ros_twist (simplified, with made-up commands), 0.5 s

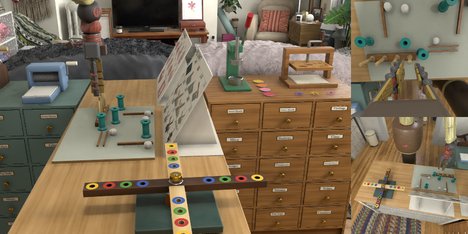R 417 426 148, 0 0 -100, 2 -100 0, 27. Base. Camera 659 -956 574, 3 93 -37, 100 -4 -1

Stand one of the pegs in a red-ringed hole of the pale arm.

twist: {linear: {x: 0.001, y: -0.002, z: -0.096}, angular: {x: 0.02, y: 0.00, z: 0.00}}
gripper: {position: 0.000}
cmd_vel: {linear: {x: 0.000, y: 0.000}, angular: {z: 0.000}}
